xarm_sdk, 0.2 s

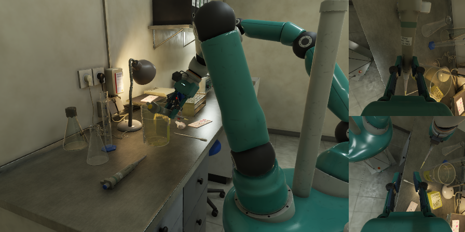R 443 54 1206, -33 47 -81, 49 83 28, 32. L 382 307 1099, 9 56 -83, 82 43 38, 22. Camera -384 580 1343, 89 -34 -30, -36 -93 -1
right.set_servo_cartesian([443.4, 54.2, 1206.2, 160.9, -30.4, 159.4])
right.set_gripper_position(287)
left.set_servo_cartesian([382.0, 306.7, 1099.1, 155.5, -24.8, 128.2])
left.set_gripper_position(194)

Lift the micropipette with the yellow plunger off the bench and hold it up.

right.set_servo_cartesian([467.3, 70.0, 1191.9, 157.6, -37.0, 155.7])
left.set_servo_cartesian([398.5, 292.1, 1130.8, 149.4, -30.4, 128.0])
left.set_gripper_position(0)
